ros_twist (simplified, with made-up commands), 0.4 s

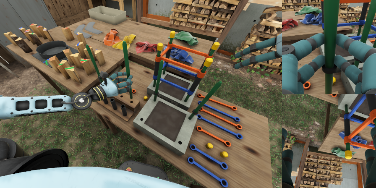R 479 -297 426, 50 -7 -87, 2 100 -7, 112, tips 19 -66 131, 19 66 131, -19 66 131, -19 -66 131. L 476 151 266, 81 -58 -10, -58 -81 0, 10, tips 18 15 130, 19 -12 130, -19 -12 131, -19 14 130. Base. Camera 125 15 632, 59 12 -80, 20 -98 0

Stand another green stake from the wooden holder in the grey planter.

right_twist: {linear: {x: 0.000, y: -0.001, z: 0.000}, angular: {x: 0.00, y: 0.00, z: 0.00}}
right_gripper: {position: 0.112}
right_thumb: {thumb_x: 0.000, thumb_y: 0.000, thumb_z: 0.000}
right_index: {index_x: 0.000, index_y: 0.000, index_z: 0.000}
right_middle: {middle_x: 0.000, middle_y: 0.000, middle_z: 0.000}
right_ring: {ring_x: 0.000, ring_y: 0.000, ring_z: 0.000}
left_twist: {linear: {x: -0.106, y: -0.219, z: 0.019}, angular: {x: 0.00, y: 0.00, z: -0.57}}
left_gripper: {position: 0.000}
left_thumb: {thumb_x: 0.000, thumb_y: 0.000, thumb_z: 0.000}
left_index: {index_x: 0.000, index_y: 0.000, index_z: 0.000}
left_middle: {middle_x: 0.000, middle_y: 0.000, middle_z: 0.000}
left_ring: {ring_x: 0.000, ring_y: 0.000, ring_z: 0.000}
cmd_vel: {linear: {x: 0.000, y: 0.000}, angular: {z: 0.000}}
